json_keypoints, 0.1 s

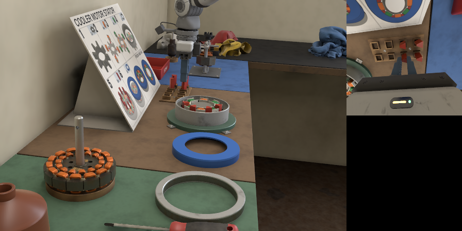R 561 -506 54, 0 -1 -100, -13 -99 0, 14. Camera 581 747 382, 1 -94 -34, -100 -2 5
{"arm": {"points": [560.2, -505.3, 174.1, 562.9, -489.2, 54.0, 558.4, -522.8, 54.2]}}

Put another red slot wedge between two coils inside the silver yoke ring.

{"arm": {"points": [560.3, -505.3, 180.8, 562.7, -492.2, 60.7, 558.9, -519.8, 60.9]}}
